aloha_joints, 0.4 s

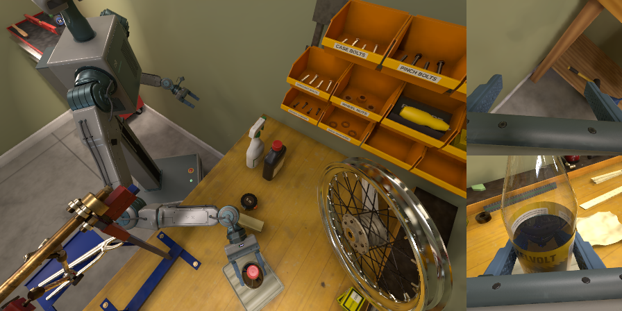R joints 9 51 80 -17 -70 79, 538 -813 1014, 25 -91 -34, -96 -26 0, 68. L joints -39 20 115 61 -24 -27, 336 251 795, 75 -40 -53, -23 -90 36, 110. Torso joints 833. Camera 515 -863 1852, 2 53 -85, 99 -12 -6
[-0.687, 0.352, 2.000, 1.056, -0.418, -0.478, 1.00, 0.156, 0.894, 1.402, -0.301, -1.216, 1.382, 0.62, 0.833]

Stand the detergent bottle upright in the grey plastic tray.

[-0.686, 0.350, 2.000, 1.054, -0.419, -0.477, 1.00, 0.157, 0.890, 1.394, -0.308, -1.208, 1.386, 0.58, 0.833]
